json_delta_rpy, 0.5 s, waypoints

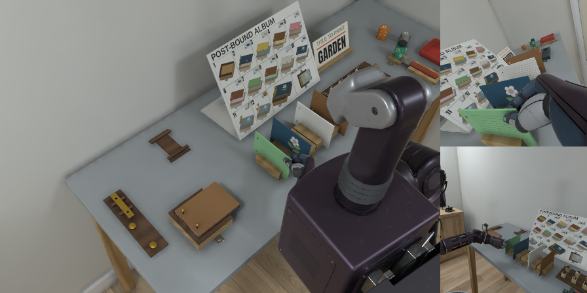R 416 -220 900, 90 16 -40, 17 -98 0, 0, tips 12 33 104, 16 44 105, 2 44 105, -11 44 103, -23 40 92. Base. Camera -155 359 1895, 55 -34 -77, -53 -85 0

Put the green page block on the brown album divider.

{"arm": {"position": {"x": -0.4, "y": 0.5, "z": 23.6}, "rotation": {"roll": 0.2, "pitch": 0.0, "yaw": 0.0}, "thumb": {"thumb_x": 4.3, "thumb_y": 27.4, "thumb_z": -14.5}, "index": {"index_x": 0.6, "index_y": -15.0, "index_z": -6.9}, "middle": {"middle_x": 1.8, "middle_y": -9.9, "middle_z": -5.1}, "ring": {"ring_x": 1.0, "ring_y": -6.0, "ring_z": -3.0}, "little": {"little_x": 0.1, "little_y": -0.1, "little_z": 0.0}}, "base": {"forward": 0.0, "left": 0.1, "turn_left": 0.0}}
